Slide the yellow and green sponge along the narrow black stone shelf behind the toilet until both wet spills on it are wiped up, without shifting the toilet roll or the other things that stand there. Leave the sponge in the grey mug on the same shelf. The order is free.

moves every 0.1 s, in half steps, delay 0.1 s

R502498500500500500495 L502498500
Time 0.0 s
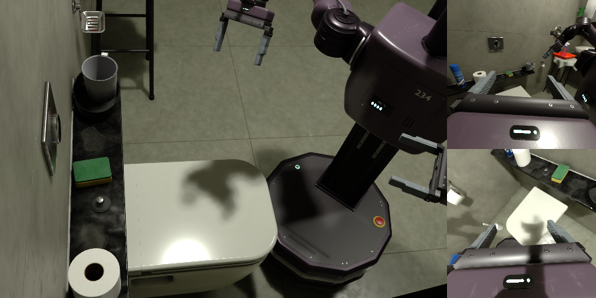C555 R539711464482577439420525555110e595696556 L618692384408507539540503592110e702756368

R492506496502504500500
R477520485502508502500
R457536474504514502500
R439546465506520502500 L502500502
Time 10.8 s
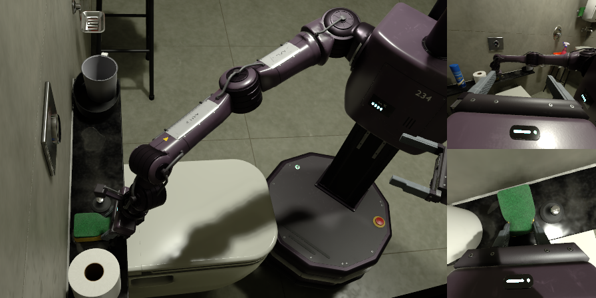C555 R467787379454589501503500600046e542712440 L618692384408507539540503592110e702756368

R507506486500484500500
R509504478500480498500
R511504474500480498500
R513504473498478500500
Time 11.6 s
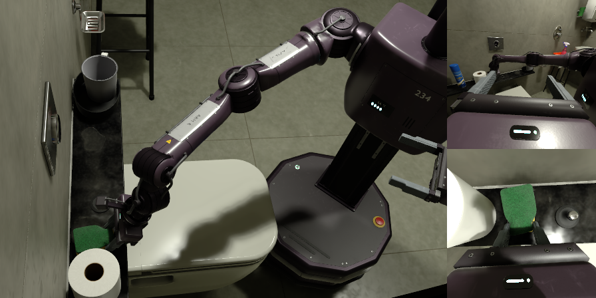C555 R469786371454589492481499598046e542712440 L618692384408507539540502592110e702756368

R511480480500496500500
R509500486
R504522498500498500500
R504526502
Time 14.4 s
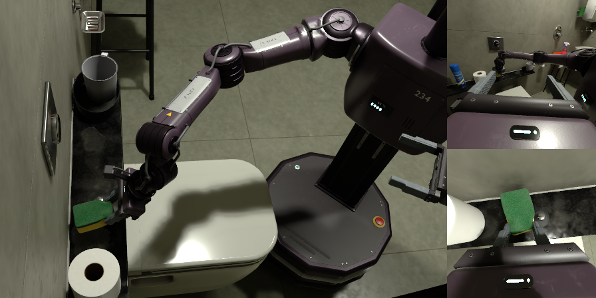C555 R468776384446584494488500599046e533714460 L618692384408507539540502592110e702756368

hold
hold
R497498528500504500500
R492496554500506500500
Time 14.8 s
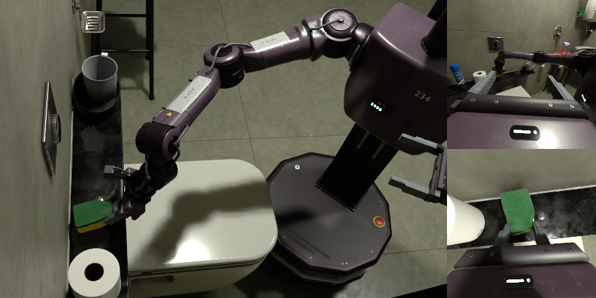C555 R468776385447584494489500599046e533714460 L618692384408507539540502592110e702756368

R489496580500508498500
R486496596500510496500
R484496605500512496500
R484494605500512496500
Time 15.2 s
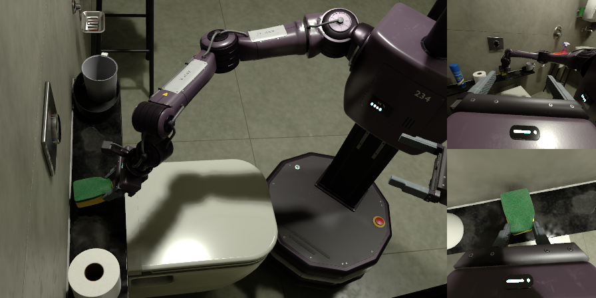C555 R465776403448585498496500600046e530714472 L618692384408507540540502592110e702756368

R486496605500512496500
R486496604500512496500
R486494604502510496500
R486494604502510494500
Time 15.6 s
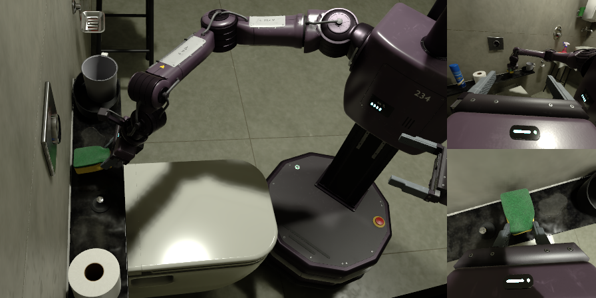C555 R461775426450587502504500600046e530712489 L618692384408507540540502592110e702756368

R484494603500512496500
R484498601500512496500
R488518586500510496500
R491538566500508498500
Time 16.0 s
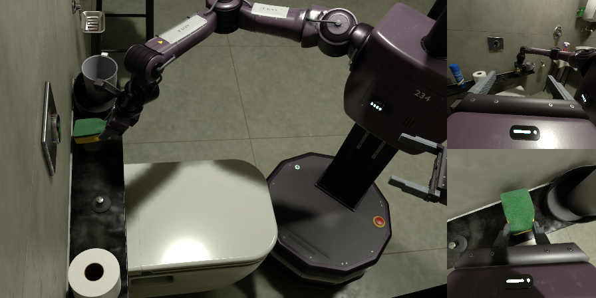C555 R457775448454588507513499599046e532708503 L618692384408507540540502592110e702756368

R496548538
R499544516
R502534504
R504524502
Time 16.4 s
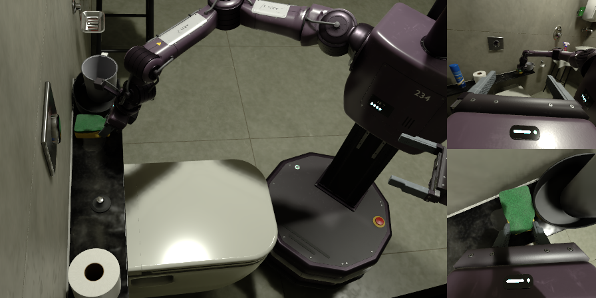C555 R456785455454589508515499599046e533709507 L618692384408507539540502592110e702756368

R504512500
R502506498500498500500
R502504488500490500500
R503502476500482500500
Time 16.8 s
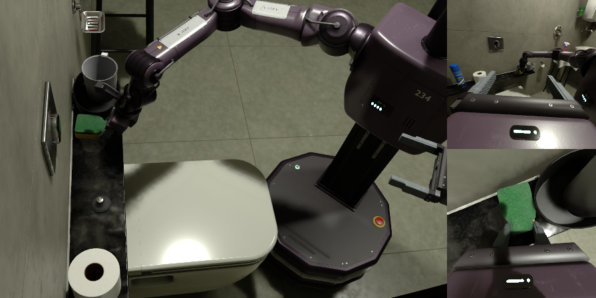C555 R456787455454588507514499599046e533709507 L618692384408507540540502592110e702756368

R505500470500480500500
R505500466500482500500
R505502466500486498500
R507502466500490498500
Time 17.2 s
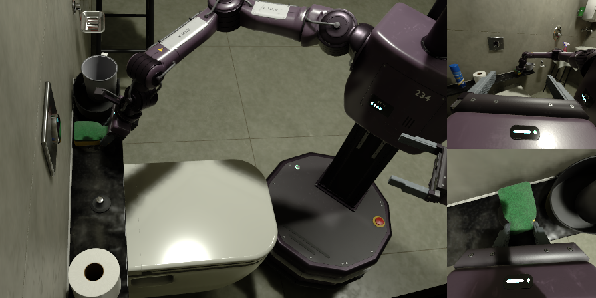C555 R456787449453588502501498600046e533710507 L618692384408507539540502592110e702756368

R507500466
R507500466
R507500466
R509500466
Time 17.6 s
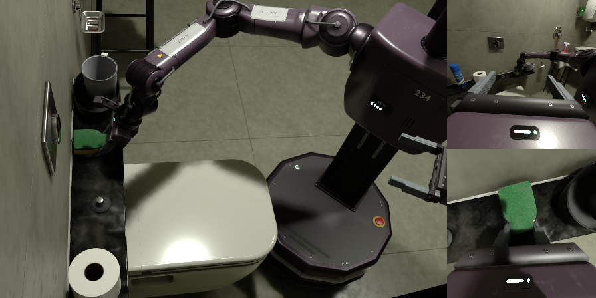C555 R457788443453588501498498600046e532711503 L618692384408507539540502592110e702756368

R509500466
R507498468
R507484474
R507468478
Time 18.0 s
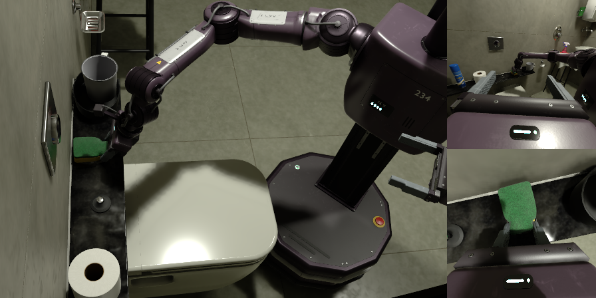C555 R458786436453588501498498600046e531713497 L618692384408507539540502592110e702756368

R507468470
R508480462
R505502468
R505522482
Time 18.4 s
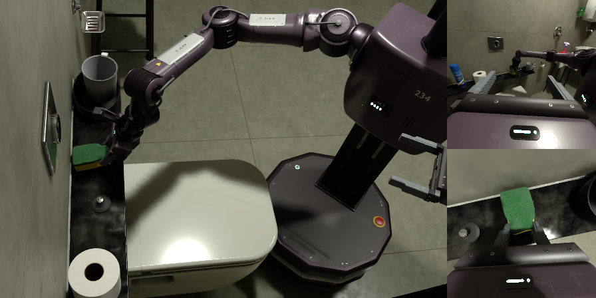C555 R459783429454589500498499600046e530713493 L618692384408507539540502592110e702756368

R504526494
R504518500
R502510502
R502506504
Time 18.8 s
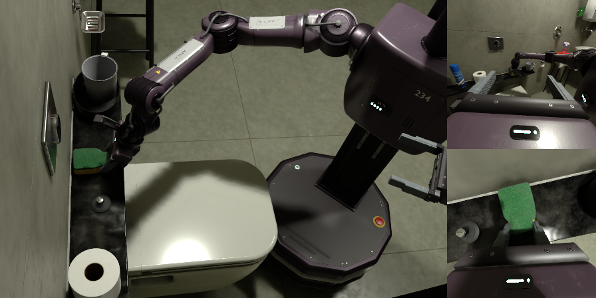C555 R460787428453588500498499600046e531715491 L618692384408507540540503592110e702756368

R499504514
R497502528
R498502540500500500500
R500502544
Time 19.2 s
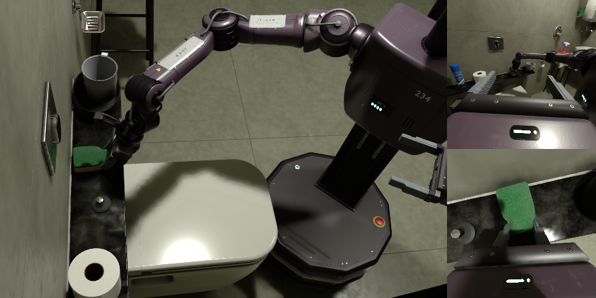C555 R459787431453588500498499600046e531715493 L618692384408507539540502592110e702756368

R502500546
R502502550
R502502552500504500500
R504500552500510500500
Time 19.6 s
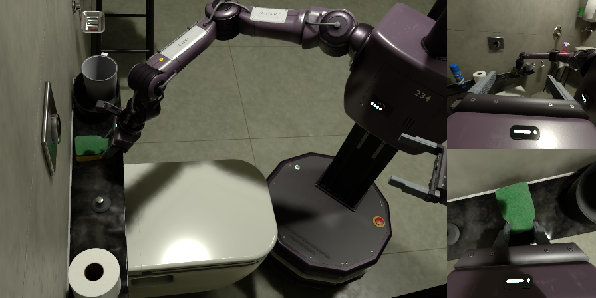C555 R459787441453588500498499600046e532712501 L618692384408507540540502592110e702756368

R502500550500518498500
R500498546502522498500
R501480534502516498500
R499464522500508500500
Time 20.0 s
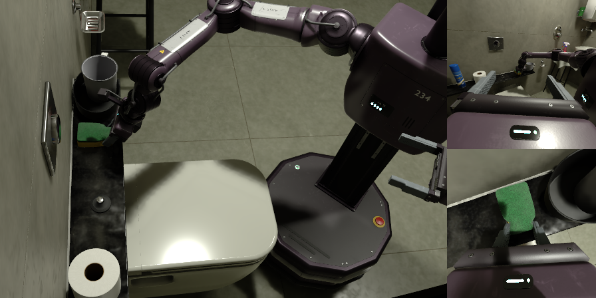C555 R459787450454588506511499599046e533710506 L618692384408507540540502592110e702756368

R495478520500506500500
R495508522500506500500
R497524514500504500500
R500522506
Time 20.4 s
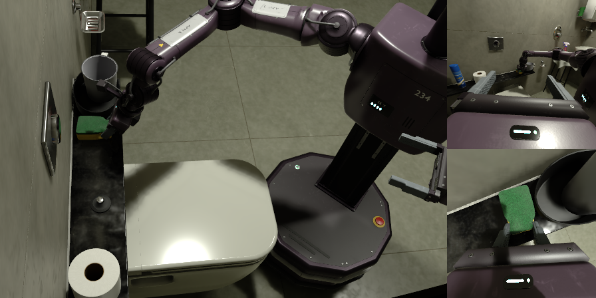C555 R457785455454588508515499599046e534709508 L618692384408507539540502592110e702756368

R502512500
R504504498
R504502488500496500500
R505502478500494500500
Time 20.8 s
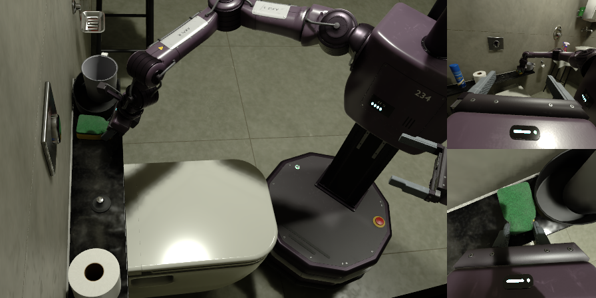C555 R457787455454588508515499599046e534710507 L618692384408507539540502592110e702756368

R507502470500492500500
R507500468500492500500
R507500468500492498500
R507496470500492498500
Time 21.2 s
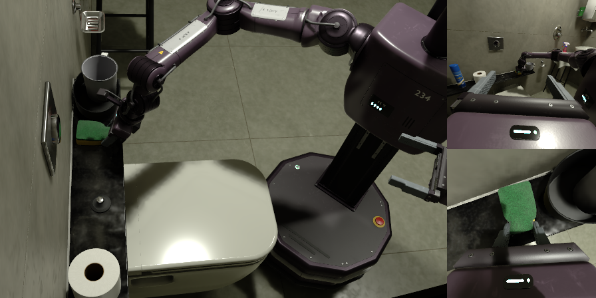C555 R458787448453588506509498600046e533711504 L618692384408507539540502592110e702756368

R507478480498494500500
R504454490
R504436494498496506500
R506434490500494510500
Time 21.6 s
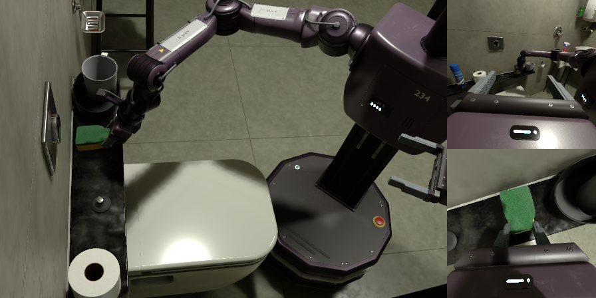C555 R459781445453588504506499600046e532710504 L617692384408507539540502592110e702756368

R506442490500494512500
R506456490500494512500
R504474494500496508500
hold
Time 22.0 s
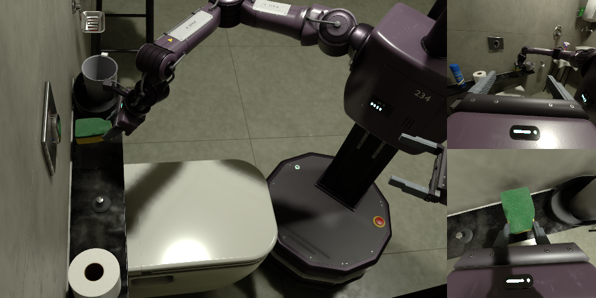C555 R460770443445584501502500600046e533707508 L618692384408507540540502592110e702756368

hold
hold
hold
hold
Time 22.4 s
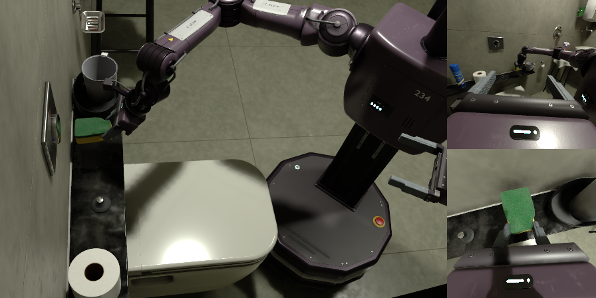C555 R460770443445584501502500600046e533707508 L618692384408507540540502592110e702756368

hold
hold
hold
R504484508488514502500
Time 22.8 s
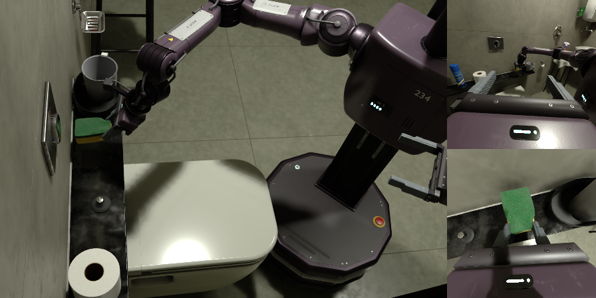C555 R460770443445584501502500600046e533707508 L618692384408507540540502592110e702756368

R503470518476530501500
R505456530464542501500
R505446534456552502500
R502440538452558502500
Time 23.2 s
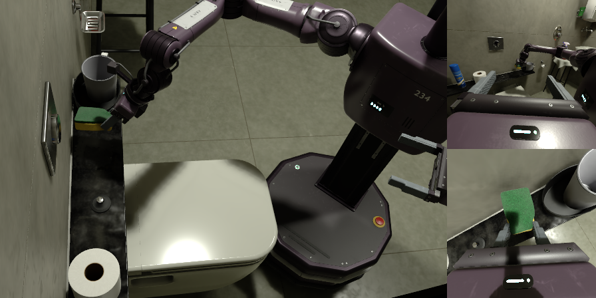C555 R460762449444583497531525592046e536702515 L618692384408507540540502592110e702756368

R503442536452558502500
R502444538452558502500
R500446538450558502500
R498452540450556500500
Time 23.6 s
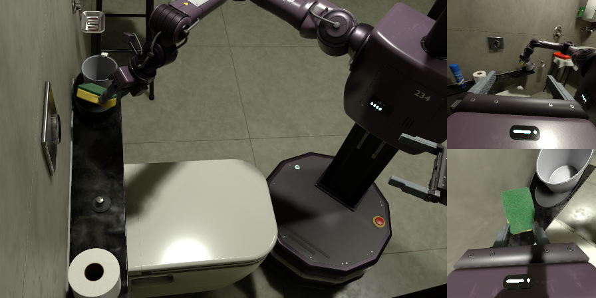C555 R460751456441580492561551561046e540696523 L618692384408507540540502592110e702756368

R496456542450556498500e527478533
R494462544450556498500e525484529
R492468544450556496500
R488472546448556496500
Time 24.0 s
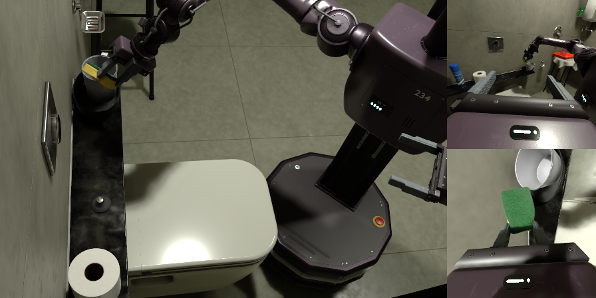C555 R458742465438577488577563508046e547690531 L618692384408507540540502592110e702756368

R486476545448554496500
R484482547448552496500
R482488549446552494500
R480492549446552494500
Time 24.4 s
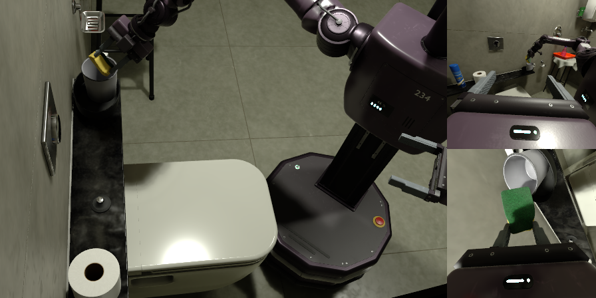C555 R455738475435574484571552452046e553686537 L618692384408507540540502592110e702756368

R480492547446552494500
R478492549444552494500
R478494549446550494500
R482494541456542496500
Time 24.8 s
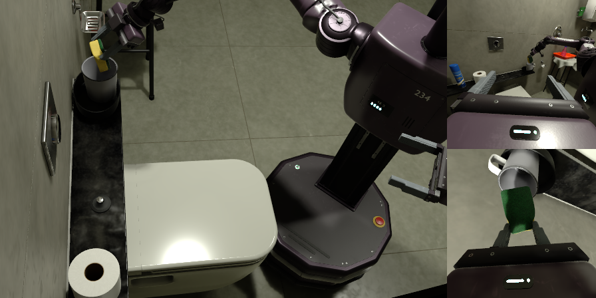C555 R449737486432571480545519413046e558686541 L618692384408507540540502592110e702756368

R489494530468530497500
R495496514482516497500
R500498504496506500500
hold
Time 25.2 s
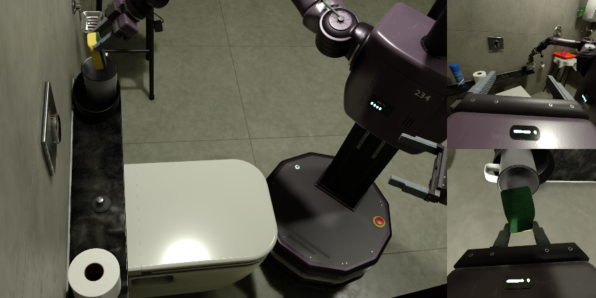C555 R447737491430568479528500404046e561687543 L618692384408507540540502592110e702756368

hold
R506510500494500500500e504510504
R508526500488500500500
R504544500490498500500
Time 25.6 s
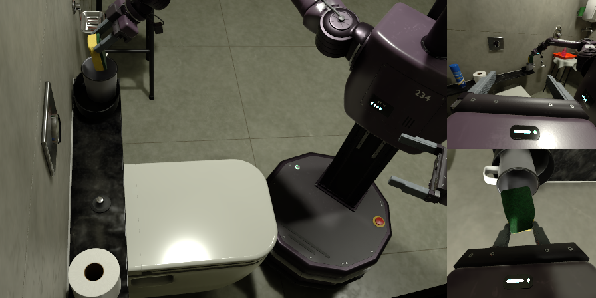C555 R447739491430568478527497404046e561688543 L618692384408507540540502592110e702756368

R504558502494498500500
R504564500
R504562500
R502552500
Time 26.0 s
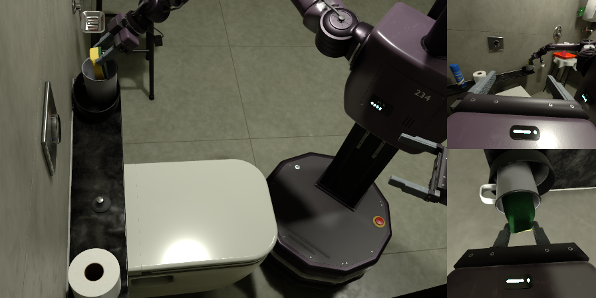C555 R447752491430567475528493404046e561689543 L618692384408507539540502592110e702756368

R502540502
R504530500
R504520500
R502508500
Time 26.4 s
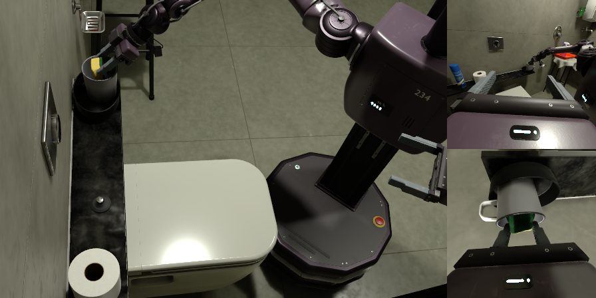C555 R447762491430567475528493404046e559690542 L618692384408507539540502592110e702756368

hold
hold
R502498502500502500522
R502496502500502498500
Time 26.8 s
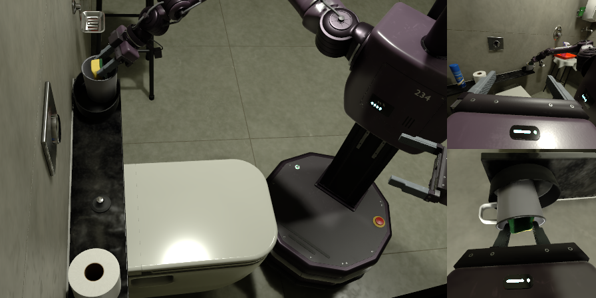C555 R447762491430567475528493404046e559690542 L618692384408507539540502592110e702756368

R504478500
R510458502500500500540
R536450509500500502540
R561454517500500500528
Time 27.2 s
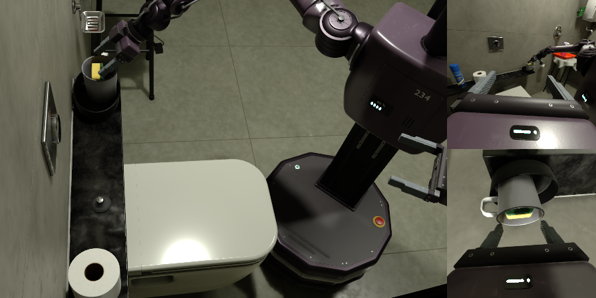C555 R449756492430568476527493404088e560689543 L617692384408507539540502592110e702756368

R577458521
R581460523e575488533
R583462523
R581464523
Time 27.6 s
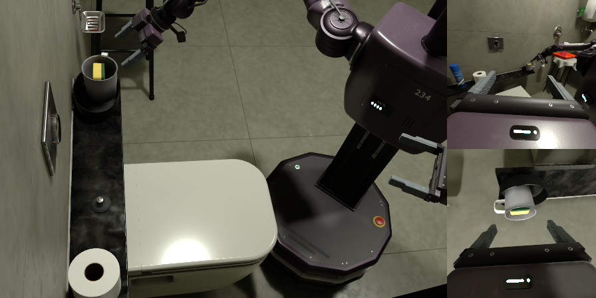C555 R465748497430568476527493404109e575686550 L618692384408507540540502592110e702756368

R567470519
R550478512
R528488505
hold
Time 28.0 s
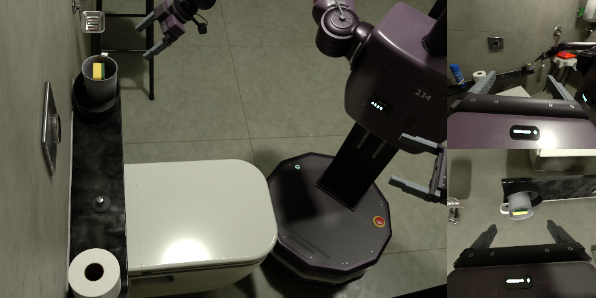C555 R478742500430568476527493404109e590683554 L618692384408507540540502592110e702756368

hold
hold
hold
hold
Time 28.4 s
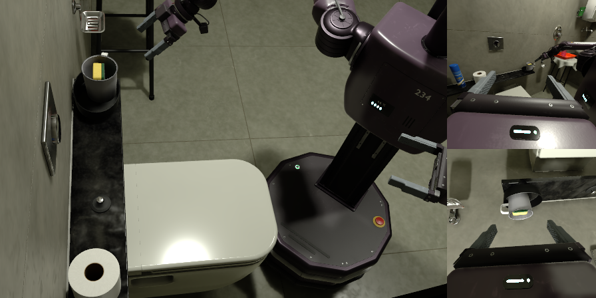C555 R478742500431568476527493404109e591683554 L618692384408507540540502592110e702756368

hold
hold
hold
hold
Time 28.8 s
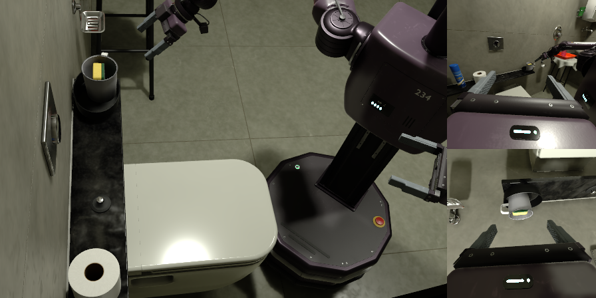C555 R478742500431568476527493404109e591683554 L618692384408507539540502592110e702756368

hold
hold
hold
hold
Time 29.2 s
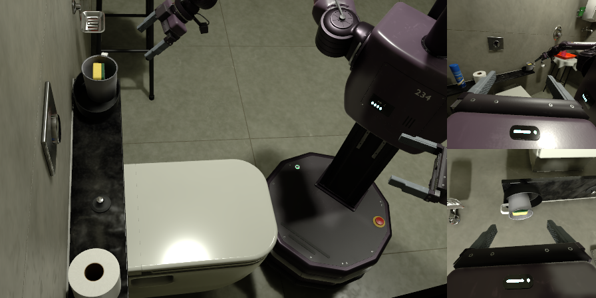C555 R478742500431568476527493404109e591683554 L618692384408507539540502592110e702756368

hold
hold
hold
hold
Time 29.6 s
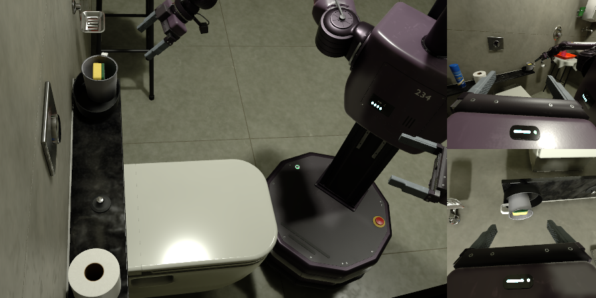C555 R478742500431568476527493404109e591683554 L618692384408507539540502592110e702756368

done
